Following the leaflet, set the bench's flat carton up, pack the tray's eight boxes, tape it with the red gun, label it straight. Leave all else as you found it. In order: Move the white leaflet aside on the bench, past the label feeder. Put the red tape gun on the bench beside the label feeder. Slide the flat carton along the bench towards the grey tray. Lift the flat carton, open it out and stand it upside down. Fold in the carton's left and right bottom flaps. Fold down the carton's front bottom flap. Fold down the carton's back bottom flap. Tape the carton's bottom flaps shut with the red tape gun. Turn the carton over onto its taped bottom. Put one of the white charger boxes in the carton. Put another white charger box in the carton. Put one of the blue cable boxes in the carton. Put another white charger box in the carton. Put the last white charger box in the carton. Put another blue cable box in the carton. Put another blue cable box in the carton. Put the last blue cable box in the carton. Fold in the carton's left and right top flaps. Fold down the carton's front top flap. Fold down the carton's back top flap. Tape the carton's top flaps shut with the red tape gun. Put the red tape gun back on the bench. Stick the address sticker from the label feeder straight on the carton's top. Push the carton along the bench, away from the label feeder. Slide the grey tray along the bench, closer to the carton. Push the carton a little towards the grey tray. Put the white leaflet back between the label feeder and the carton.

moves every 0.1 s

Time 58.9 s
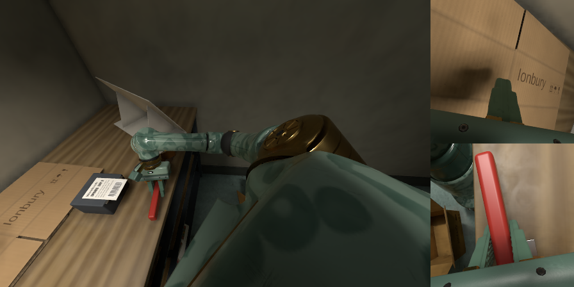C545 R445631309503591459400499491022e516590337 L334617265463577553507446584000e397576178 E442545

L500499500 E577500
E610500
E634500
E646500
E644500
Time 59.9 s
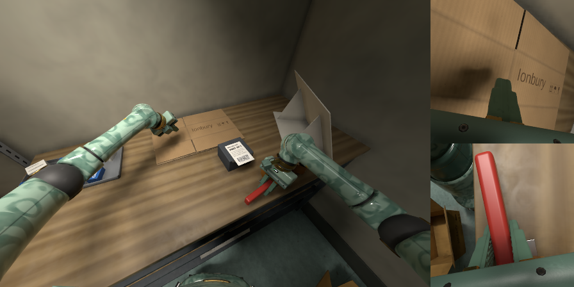C545 R543631313466591477443499582022e603590266 L451617389528577558577446534000e406576291 E503545

hold
hold
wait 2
R500499500501500499500
hold
hold
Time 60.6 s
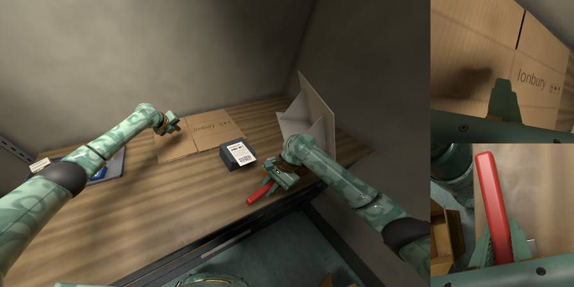C545 R543631313466591477444499583022e603590265 L452617389529577558577446534000e406576292 E503545

hold
hold
R500498500
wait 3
R500500499500500500538
hold
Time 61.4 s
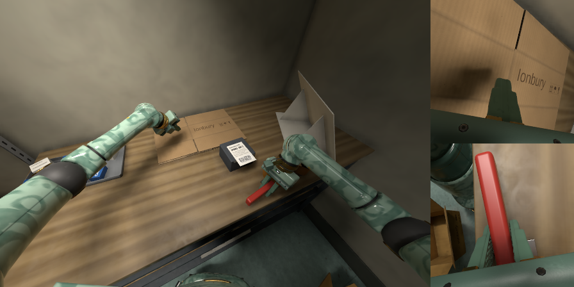C545 R543631313465591477444500583039e603590265 L452617389529577558577446534000e406576292 E503545

hold
hold
R500494499500500500500 L500501499
R501481499499500501500 L498503499
R497467500500501501500 L496506498500501500500
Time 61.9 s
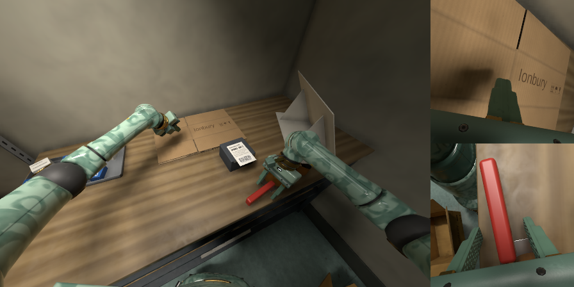C545 R544625313465591477444500583060e604588266 L452618389529577558577446534000e406577292 E503545

R487455504504502501500 L495509497
R471455510511504500500 L494510496500501500500
R452473519520507499500e476508516 L494511496
R438493525527509499500 L494511497500501500500
R433502528529511500500 L496510498
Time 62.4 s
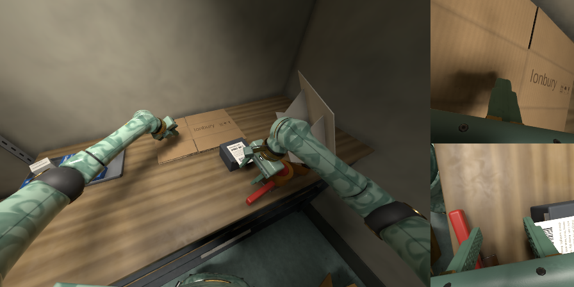C545 R522611321465593510454474584060e597587273 L449624388530577557578446532000e405579290 E503545

R434505529528511500500 L498507499500501500500
R435508529526511500500e441528500 L499506499
R435510529523511500500 L500506499
R435511528519510499500 L500506499
R440510524515508499500 L500504499
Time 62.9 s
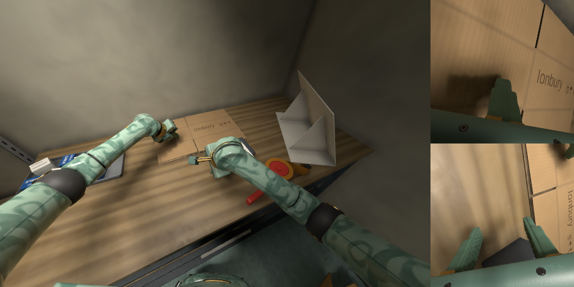C545 R487616336472582551469442575060e566598276 L449628387530577557578446532000e405580289 E503545

R453507519511505499500 L500503500
R469504512507503500500
R486502505
R496501501502501500500
hold
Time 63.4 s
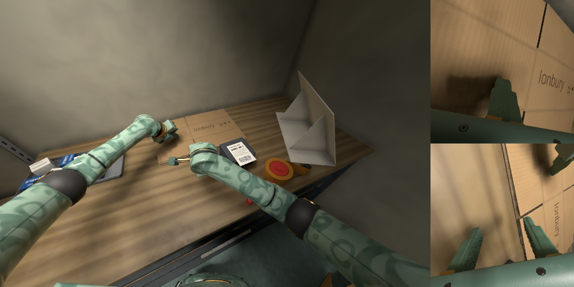C545 R476618341475577559472436571060e553596278 L448628387530577557578446532000e406580289 E503545

L500500499
hold
L500501500
L500502500
L500502500
